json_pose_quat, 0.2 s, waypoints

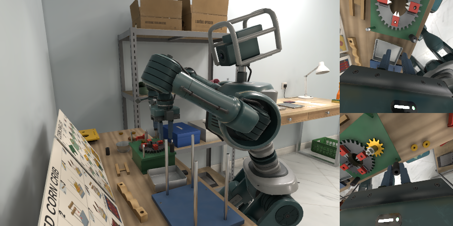R 410 -196 145, 0 0 -100, 26 -97 0, 18. L 331 31 163, 1 0 -100, -86 -50 -1, 30. Base. Camera 230 886 455, 9 -97 -22, -100 -9 -2
{"right": {"position": [0.410, -0.196, 0.145], "rotation": [0.001, -0.992, -0.130, 0.002], "gripper": 0.018}, "left": {"position": [0.331, 0.031, 0.163], "rotation": [0.002, -0.867, 0.498, -0.002], "gripper": 0.030}, "base": [0.000, 0.000, 0.000]}

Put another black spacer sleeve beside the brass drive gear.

{"right": {"position": [0.411, -0.195, 0.141], "rotation": [0.002, -0.992, -0.130, 0.000], "gripper": 0.000}, "left": {"position": [0.332, 0.031, 0.163], "rotation": [0.002, -0.867, 0.498, -0.003]}}
